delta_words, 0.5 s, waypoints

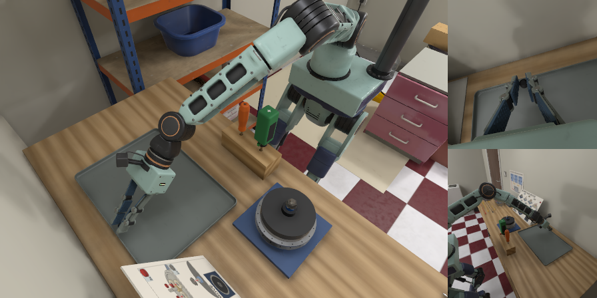R -241 641 298, -52 70 -50, -68 2 73, 19. Base. Camera 697, 2 77 64, 100 -2 0

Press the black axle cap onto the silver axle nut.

R right 89 up 65 away 4 cw 5 close 18 B500500500
